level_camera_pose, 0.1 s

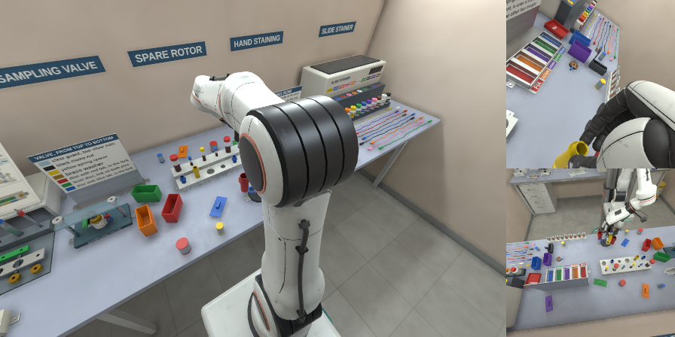R -13 491 600, -1 100 1, 91 1 40, 20, tips 32 50 178, 31 89 177, 6 95 178, -14 57 94, -31 55 84. Base. Head -32 45. Camera 702, 0 70 71, 100 0 0
R497623400499600501591501540020t500500500i500500500m500500500r500500500l500500500 B500500500 E500500

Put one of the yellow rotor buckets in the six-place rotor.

R500624398500600500593500536006t501510497i499492498l500501500
